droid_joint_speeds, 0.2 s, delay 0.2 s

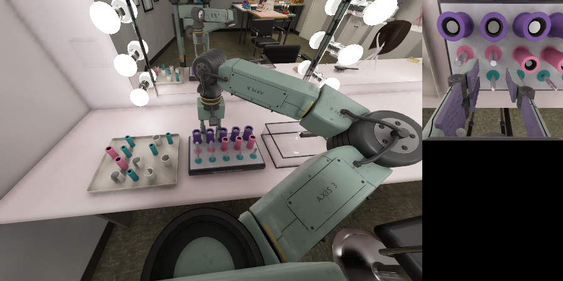R joints 71 106 -72 121 -67 97 -126, 607 -44 144, 0 -1 -100, 0 -100 1, 36. Torso joints 567. Base. Head -6 49. Camera 234 -8 534, 66 -7 -75, -10 -100 0

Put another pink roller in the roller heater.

[-0.56, 0.13, -0.10, 0.01, 0.05, -0.15, 0.54, 0.70, 0.000, 0.000, 0.000, 0.00, 0.00, 0.00]
